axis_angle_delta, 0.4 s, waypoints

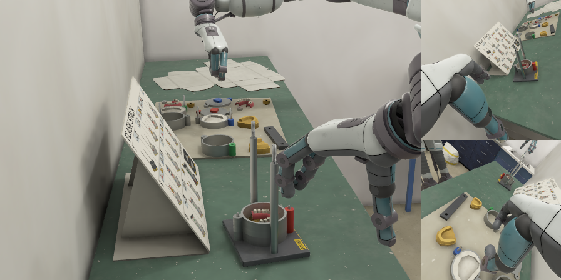R 657 -529 165, 2 3 -100, -15 99 2, 23, tips 24 28 134, 25 88 135, 8 54 93. L 551 502 262, 3 -23 -97, -66 73 -19, 119, tips 22 14 152, 30 -130 154, 6 -130 154. Base. Camera 734 1163 620, -3 -93 -36, -100 4 -4

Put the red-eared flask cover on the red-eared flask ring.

right position: 1.1 -13.4 -5.6; rotation: -0.05 0.04 1.00 17.7; gripper: 2.3; thumb: 0.0 0.0 0.0; index: 0.0 0.0 0.0; middle: 0.0 0.0 0.0
left position: 0.0 0.0 0.0
base: 0.0 0.0 0.0
